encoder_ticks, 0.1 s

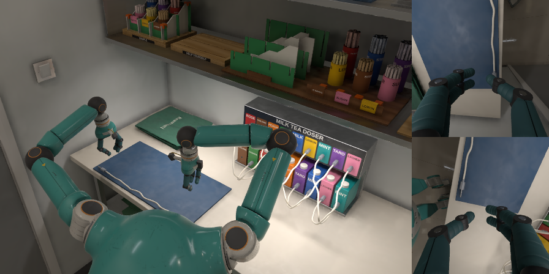R joints 150 54 -83 119 116 -85 105, 376 -23 169, 16 0 -99, 97 -16 16, 20, tips 0 -19 146, 12 17 146, -12 18 147. L joints 108 87 -60 86 100 -97 -10, 562 375 134, 11 -7 -99, -79 60 -13, 19, tips 0 19 146, 12 -18 146, -12 -18 146. Torso joints 369. Base. Camera -630 -281 1060, 82 17 -55, 20 -98 0
3751,2660,1103,3399,3366,1083,3244,20,0,-19,146,12,17,146,-12,18,147,3281,3032,1364,3023,3191,939,1938,19,0,19,146,12,-18,146,-12,-18,146,369,0,0,2048

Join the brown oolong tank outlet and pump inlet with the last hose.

3760,2593,1071,3352,3407,1098,3326,20,0,-19,146,12,18,146,-12,18,147,3287,3031,1350,2996,3159,905,1961,20,0,19,146,12,-18,147,-12,-18,147,368,0,0,2048
